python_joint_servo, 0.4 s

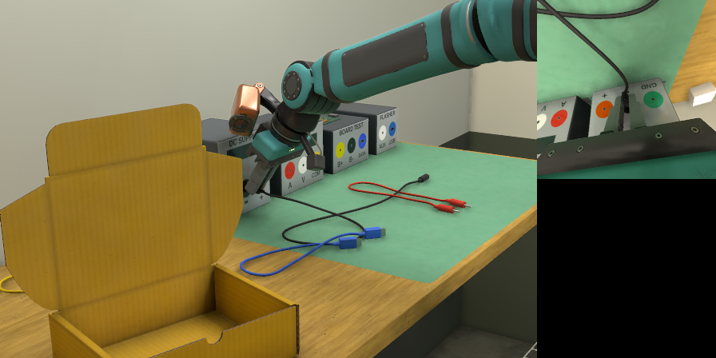R joints 3 -5 115 13 38 -21, 699 0 908, 54 10 -83, -18 98 0, 11. Base. Camera -362 971 1340, 70 -66 -28, -69 -72 -2
arm.servo_j([0.060, -0.081, 2.006, 0.227, 0.667, -0.375])
arm.gripper.move(0.011)
base.move(0.000, 0.000, 0.000)

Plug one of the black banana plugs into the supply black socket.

arm.servo_j([0.058, -0.070, 2.003, 0.238, 0.640, -0.383])
arm.gripper.move(0.000)
